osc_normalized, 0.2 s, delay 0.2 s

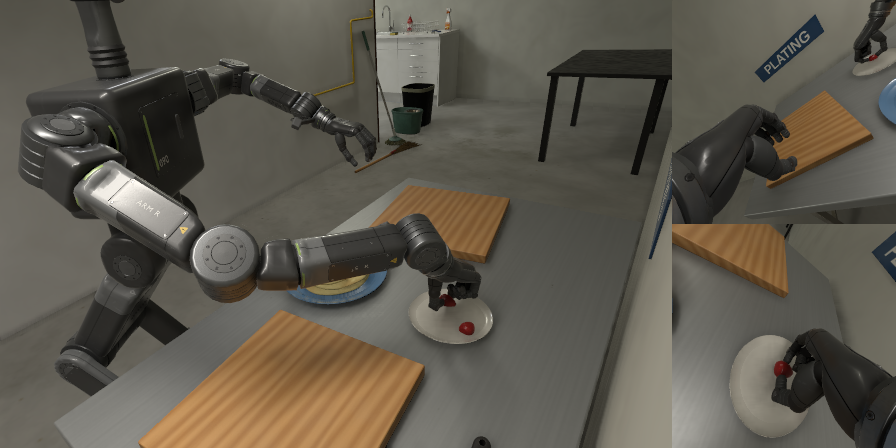R 641 -113 29, 0 0 -100, 71 70 -1, 10, tips 17 28 107, 18 63 108, 6 43 72, -10 40 64, -21 39 58. L 441 341 176, 38 -14 -91, -86 32 -41, 32, tips 15 -23 124, 21 -70 125, 4 -71 125, -13 -71 122, -28 -72 110. Base. Camera 547 -786 579, -15 87 -47, 99 13 -8

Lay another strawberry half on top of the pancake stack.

[-0.165, 0.090, 0.182, -0.001, 0.000, -0.098, 0.84, 0.000, 0.000, 0.000, 0.000, 0.000, 0.000, 0.000, 0.000, 0.000, 0.000, 0.000, 0.000, 0.000, 0.000, 0.000, 0.000, 0.000, 0.000, 0.000, 0.000, 0.000, 0.33, 0.000, 0.000, 0.000, 0.000, 0.000, 0.000, 0.000, 0.000, 0.000, 0.000, 0.000, 0.000, 0.000, 0.000, 0.000, 0.000, 0.000, 0.000]
